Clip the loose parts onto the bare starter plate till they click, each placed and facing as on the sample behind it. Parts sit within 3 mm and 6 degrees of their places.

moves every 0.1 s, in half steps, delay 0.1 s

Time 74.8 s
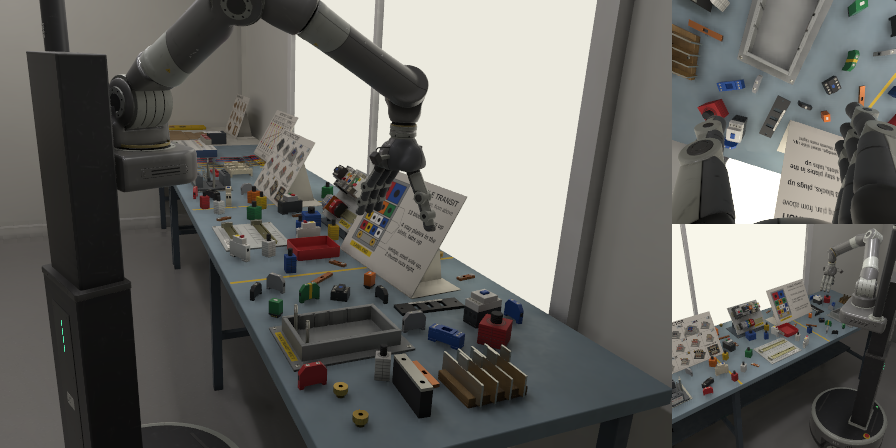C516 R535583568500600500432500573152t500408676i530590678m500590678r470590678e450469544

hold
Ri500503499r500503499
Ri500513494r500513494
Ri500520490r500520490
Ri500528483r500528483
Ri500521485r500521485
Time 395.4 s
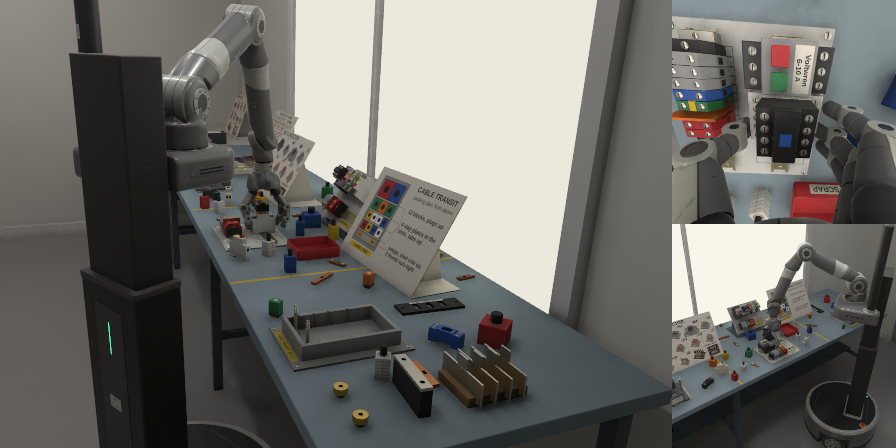C516 R439635718500600501593499538073t500449675i530559678m500546676r470560679e432479672

R499498498
R499492498
hold
R500494500
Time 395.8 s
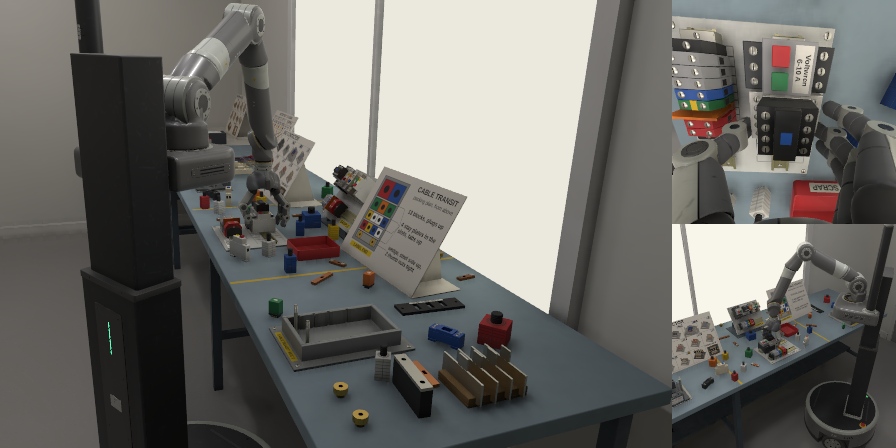C516 R438635718501600501593499538074t500450676i530559678m500547677r470560679e431478671

hold
hold
R500496500
R500498500
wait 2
Rt500484500m500518500r500499500
Rt500475498m500522499
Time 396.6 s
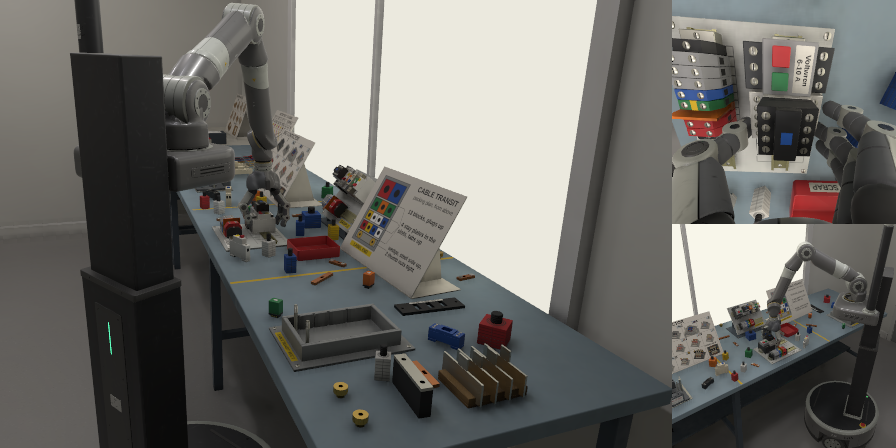C516 R439634718501600501592499538083t500445676i530559678m500551678r470560679e431478671

Rt500467496m500522499
Rt500489498m500510499
Rt500505501m500497501
R495502496t500517501m500492501
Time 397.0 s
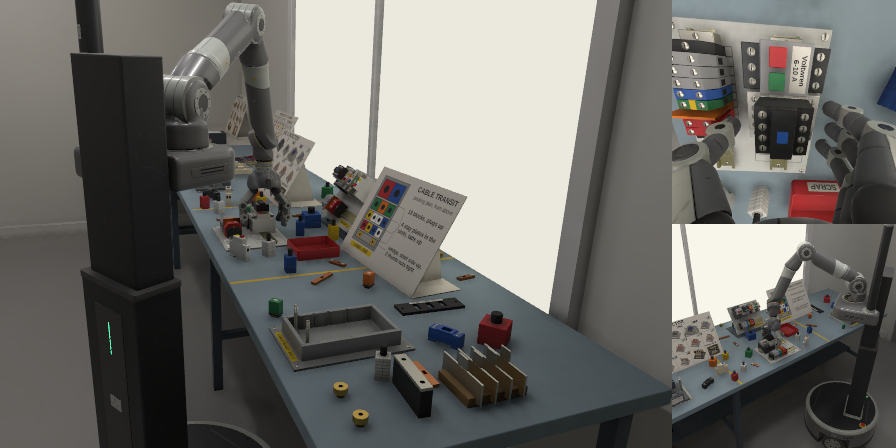C516 R439634719501600501592499538113t500430675i530559678m500566677r470559679e431478671

Rt500522501
Rt500509500
Rt500499500m500498500
Rt500494500
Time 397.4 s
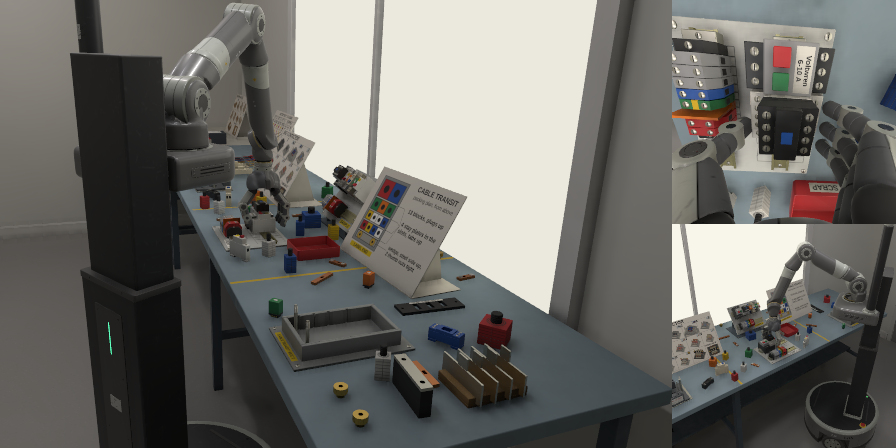C516 R438635718500600501592499538092t500445676i530559678m500560678r470559679e431478671

Rt500495500
hold
R500498500t500498500
R500486500
R500472500
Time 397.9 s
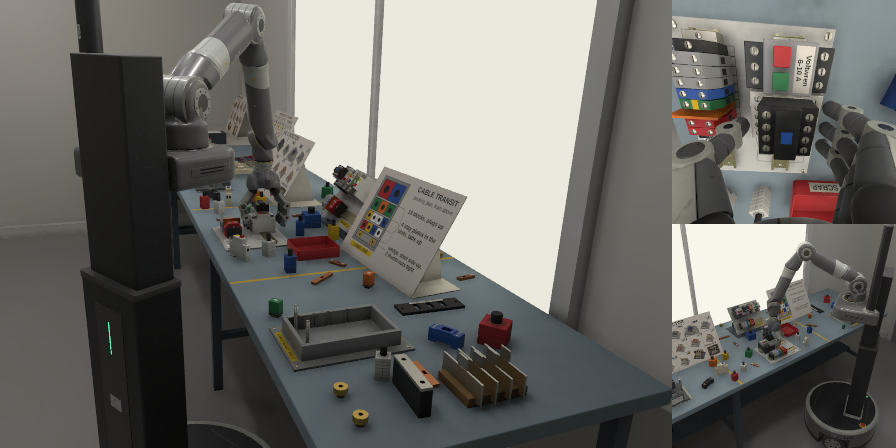C516 R438634718500600501592499538096t500440676i530559678m500559678r470559679e431478671

R502458499
R502452499
R500458500
R500472500
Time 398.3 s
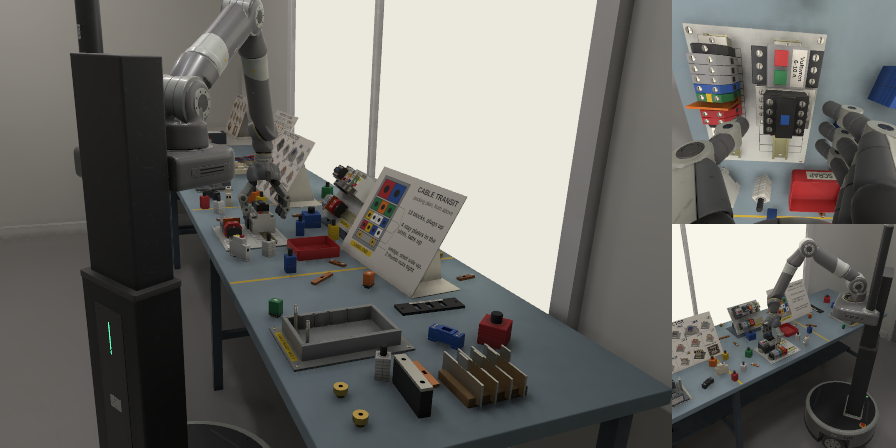C516 R439625718501600501592499538096t500440676i530559678m500559678r470559679e430471666

R500486500
hold
hold
hold
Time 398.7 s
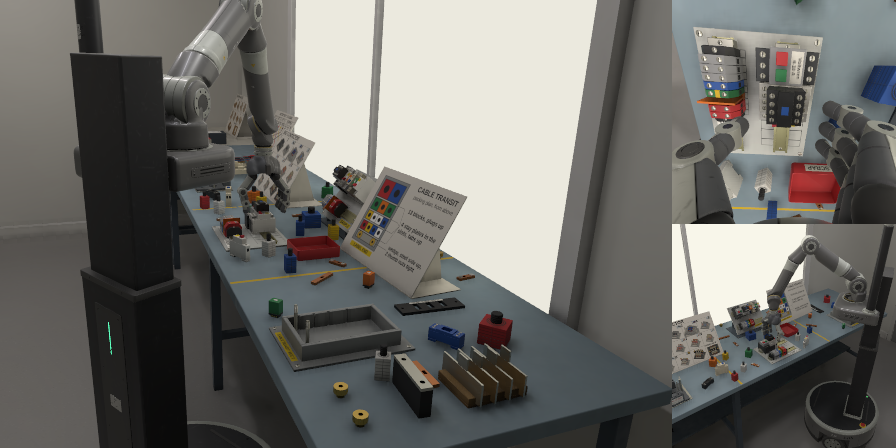C516 R439622718500600501592499538096t500440676i530559678m500559678r470559679e430469665

hold
R504482495500502500500t500499500i500557485r500557485
R511466485i500559484r500562481
R530474455500504500500i500550481r500545483
R549490426500508500500i500520487r500516490
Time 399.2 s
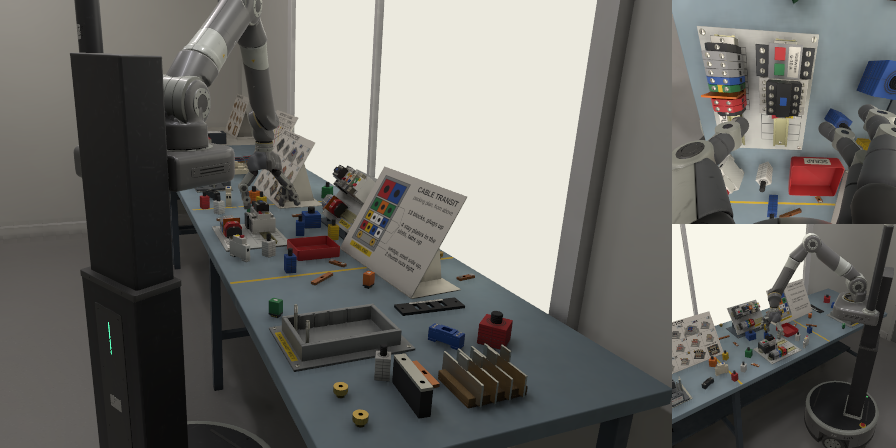C516 R442617714501600501593499537096t500439676i530616664m500559678r470616664e431465661

R562498409501510502500i500509493r500508494
R568500401498512501500r500507495e552476452
R568500398498512501500i500505496
R568500401500514500500
